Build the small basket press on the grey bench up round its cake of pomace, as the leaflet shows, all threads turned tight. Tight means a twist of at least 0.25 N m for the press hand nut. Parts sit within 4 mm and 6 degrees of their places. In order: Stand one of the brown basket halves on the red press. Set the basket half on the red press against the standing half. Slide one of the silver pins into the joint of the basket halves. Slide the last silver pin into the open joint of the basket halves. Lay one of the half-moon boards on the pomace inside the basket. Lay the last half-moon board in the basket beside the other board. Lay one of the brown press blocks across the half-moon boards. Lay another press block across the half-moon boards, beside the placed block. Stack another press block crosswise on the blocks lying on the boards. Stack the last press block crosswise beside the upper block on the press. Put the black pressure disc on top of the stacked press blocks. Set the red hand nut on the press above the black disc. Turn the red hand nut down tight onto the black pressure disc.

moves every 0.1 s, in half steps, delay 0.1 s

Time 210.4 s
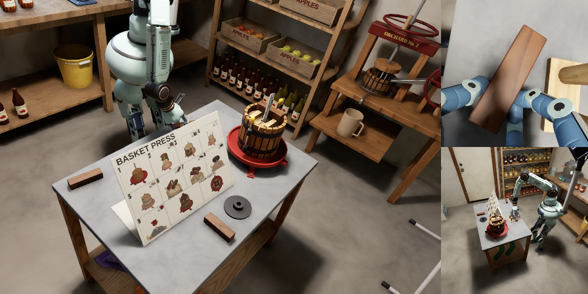C540 R483705521540588525548504412019t500461647i505504646m494504645e454570535

R512436494
R526422485500504500500
R539412479500512500500
R549406475500524500500
R551404473500536500500
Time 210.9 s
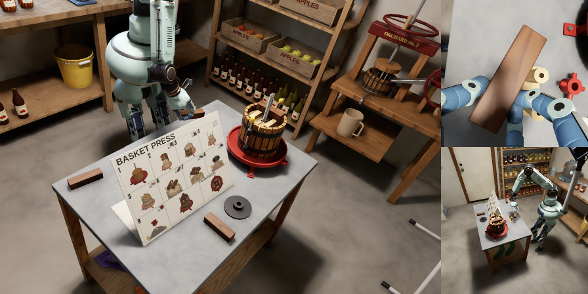C540 R490684518541589522542503409019t500461647i505504646m494504645e454555544

R555402473500544500500
R559402472500550500500
R565408470500552498500
R569414470500550498500
R579420468500550500500
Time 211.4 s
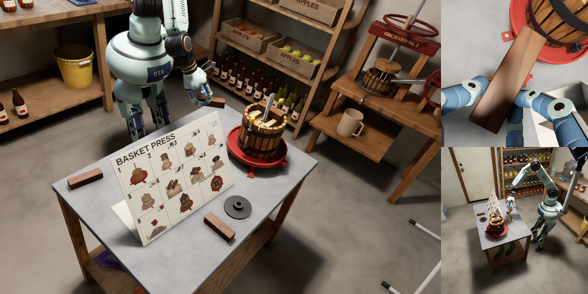C540 R506658509547588502499503400019t500461647i505504646m494504645e456539561

R583430470500550500500
R583450474500546500500
R581464474500542500500
R575484478500536498500
R574496482500534498500
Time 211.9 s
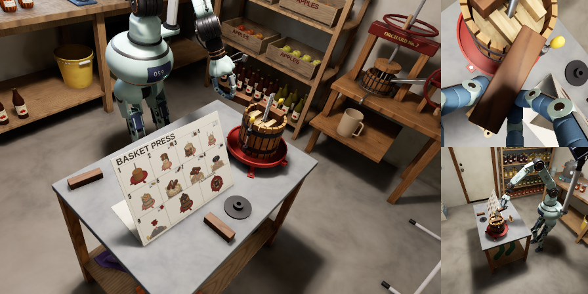C540 R529643501543589483458503409019t500461647i505504646m494504645e462536570

R570510488500530500500
R570518490500526500500
R566526490498522498500
R560532490498516498500
R542532493500508500500
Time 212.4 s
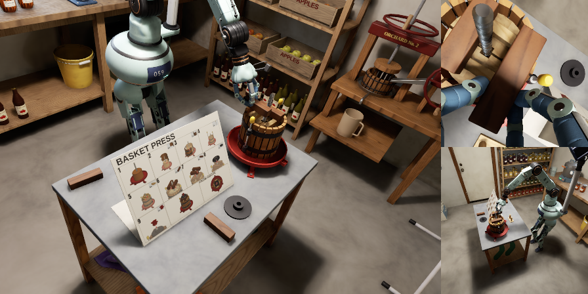C540 R547647497538588473437503422019t500461647i505504646m494504645e474543568

R526530495500504500500
R512518500
R504506500
hold
hold
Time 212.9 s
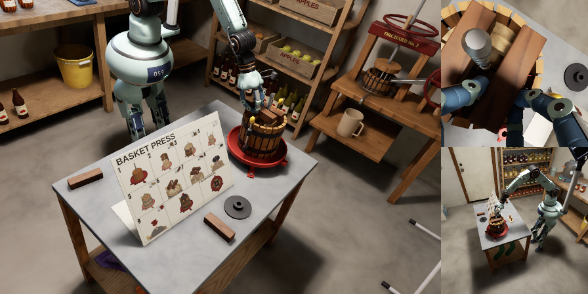C540 R553652496537588471435503424019t500461647i505504646m494504645e479549566

R504508504500498496500
R506516506498496494500
R504518504498496494500
R502516502
R500514498
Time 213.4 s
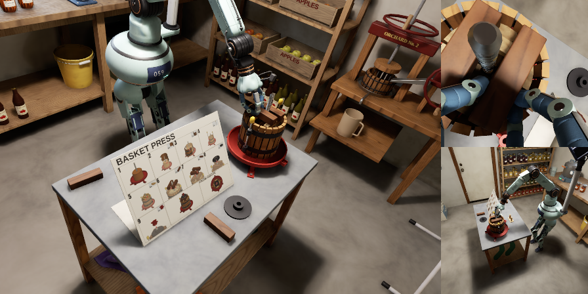C540 R554655497541587471437504423019t500461647i505504646m494504645e480550565

R498510496
R498506498
hold
hold
Rt500488500i505501500m496502500
Rt500486500
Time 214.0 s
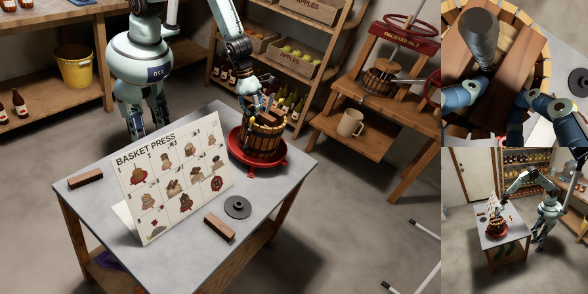C540 R554657497541587471437505423019t500461646i505504646m494504645e480551564

Rt500485501i504502500
Rt500491500i504503500m495503500
Rt500501500i504503500m495503501
Rt500504500i505503500m495503501
Rt500505500i505503501m494503502
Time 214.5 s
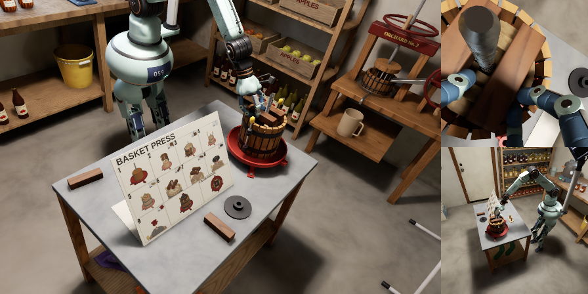C540 R554657497541587472437505423037t500446647i511506646m488507645e480551564

Ri506503501m495503501
hold
Rm496502500
Rm494503501
Rm493504501
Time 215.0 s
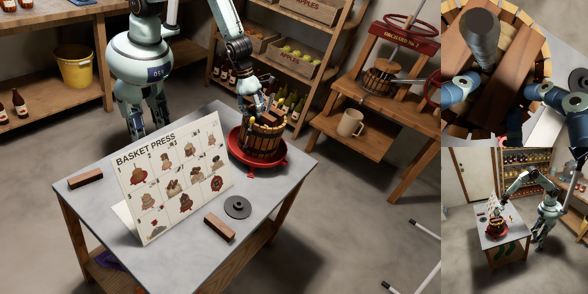C540 R554657497541587471437505423043t500451647i518510647m483510646e480551564

R500498500m492504502
R498484498m492504503
R496470496m494503503
R492456494m500500501
R484450492m504498499
R461450477m505497498
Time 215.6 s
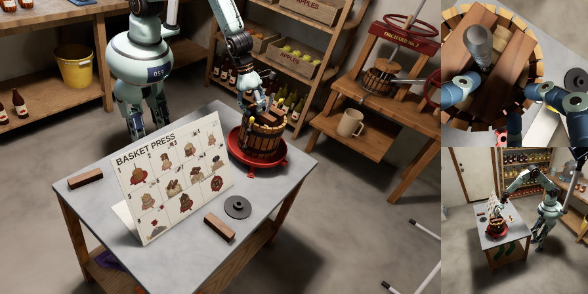C540 R553651496541587472437504422049t500451647i518510647m476514648e478548566

R435452462498498500500m504498499
R413454450496494502500m503499499
R401456447492492506500
R397462445486488512500
R396466441482486516500
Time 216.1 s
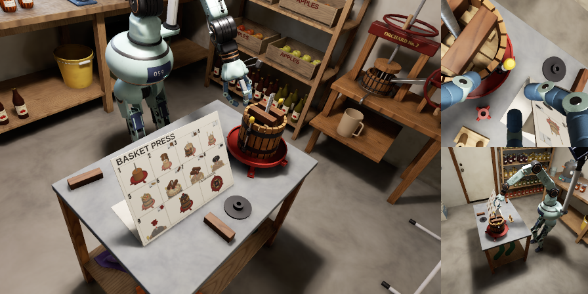C540 R534638486541586470440501420045t500451647i518510647m481511647e466540566

R394476441477484521500
R390486441469482525500
R392492443465480527500
R392498443463478529500
R390504441469476531500
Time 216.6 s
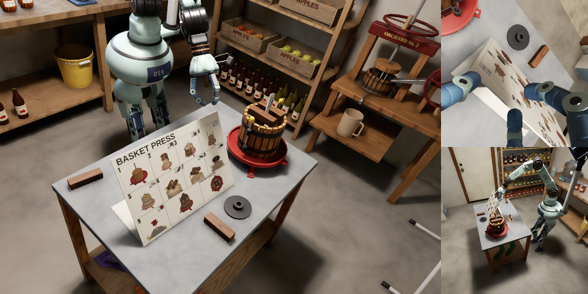C540 R504632469530584454457469415045t500451647i518510647m482511647e455535566

R390510441477474535500
R390520443483470538500
R391530445485470538500
R393542453489470540500
R397552461497470542500
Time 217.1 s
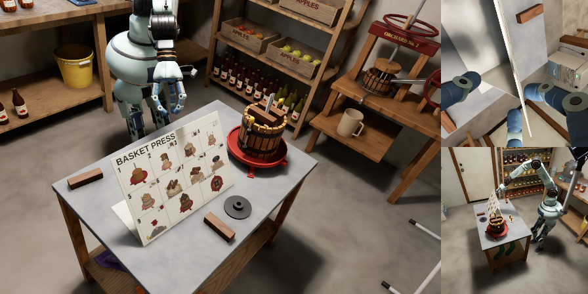C540 R473636453516580443495443418045t500451647i518510647m482511647e447538560

R401566467509470546500
R405576474521472547500
R414586482529476549500
R420594488531478549500
R428600496527482547500
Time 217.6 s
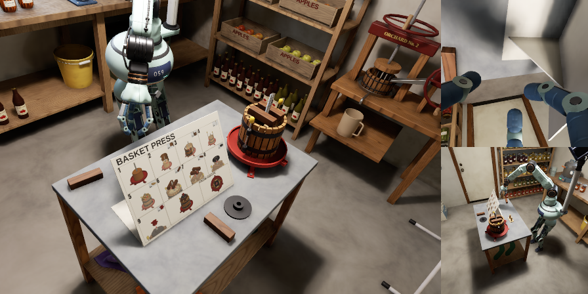C540 R446655446495590456540461417045t500451647i518510647m482511647e442551545

R434602500523484545500
R438602502519488540500
R442598504515492532500
R450588503509496520500
R460576503504498512500
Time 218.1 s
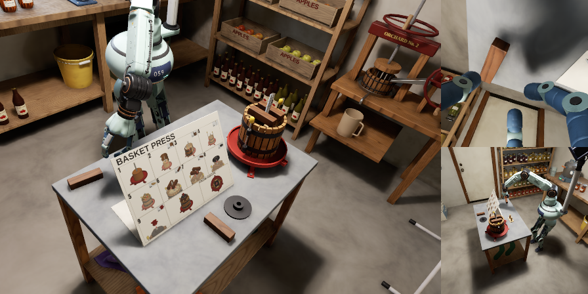C540 R426682446465590473559499420045t500451647i518510647m482511647e442573531

R470560503500498506500
R482546502
R492526502
R498508500
hold
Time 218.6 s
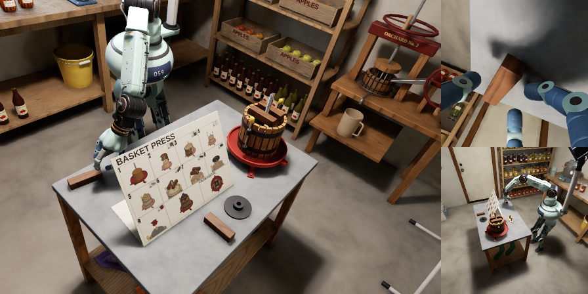C540 R419697446461588474560503420045t500451647i518510647m482511647e440584527

hold
R486512488
R473526477
R469532473
R473534477
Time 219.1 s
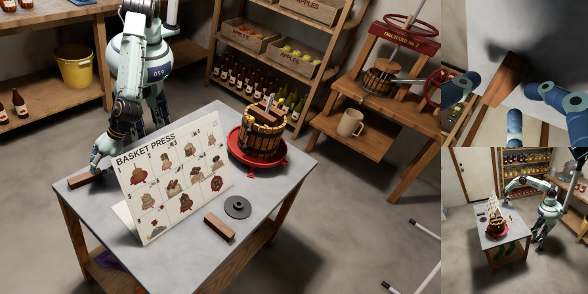C540 R415701443461588474560503420045t500451647i518510647m482511647e438588526

R486534486
R496532496
R500520500
hold
hold
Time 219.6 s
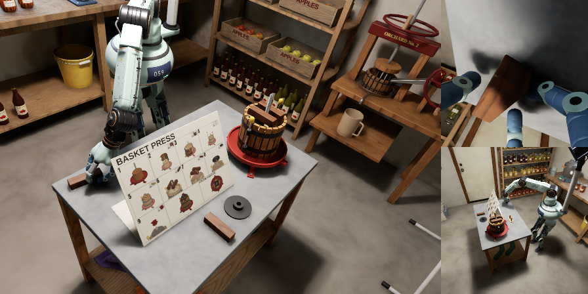C540 R412708440461588474560503420045t500451647i518510647m482511647e436598524

hold
Rt500505500i496498500m504497500
hold
Rt500505500i496498500m504497500
Rt500505500i495497500m504497500
Rt500505500m504498500
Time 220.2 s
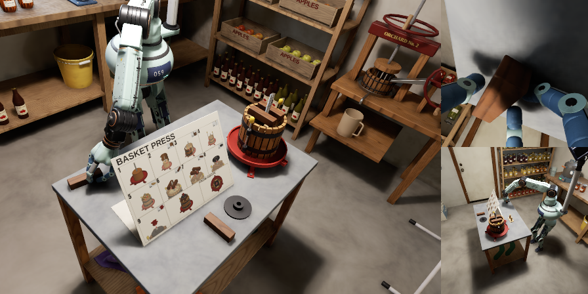C540 R412708440461588474560503420035t500456647i514508647m486508647e436598524

Rt500505500i495497500m505498500
Rt500506500i495497500m505498500
Rt500501500i495497500m505497500
Ri495496499m503498499
Rt500502499i496497499m501498499
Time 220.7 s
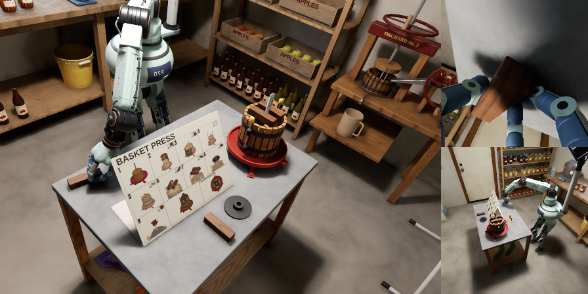C540 R412708440461588474560503420025t500460647i509506648m491506647e436598524

Rt500510498i493495495m507495496
Rt500516496i487492491m513492492
R500496500t500520494i483488486m518489487
R500474500i484488488
R500448500m516488488
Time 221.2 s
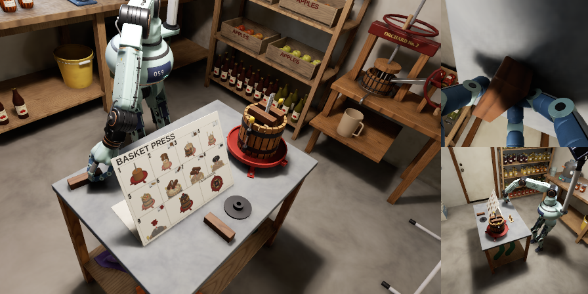C540 R412707441461588474560503420019t500462647i505505646m494505646e436597524

R506436504t500518495i485488489m517489488
R516432510500502500500
R532420517500510502500
R547410525500522502500
R559406532502534500500
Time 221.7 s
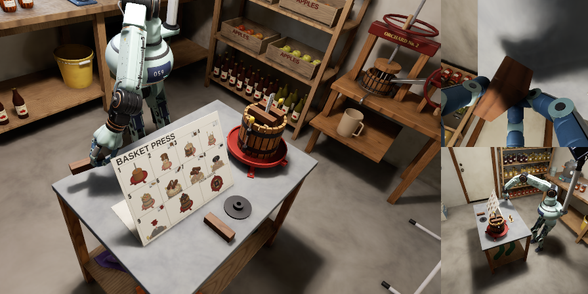C540 R417688443459588475556503417019t500462647i505505646m494505646e438583527

R565408536502546500500
R571414538500556502500
R579422540500564502500i486487489
R581432540502568500500
R583438542502570500500
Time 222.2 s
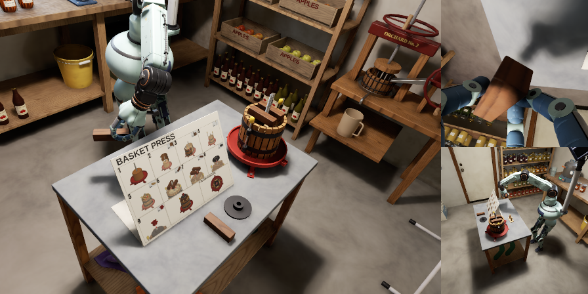C540 R436665454453588497510502401019t500462647i506505646m494505646e449572533

R583442544500568500500i483489487
R585444544500568502500
R587448546502568502500
R587452546502568500500
R587456546502568500500
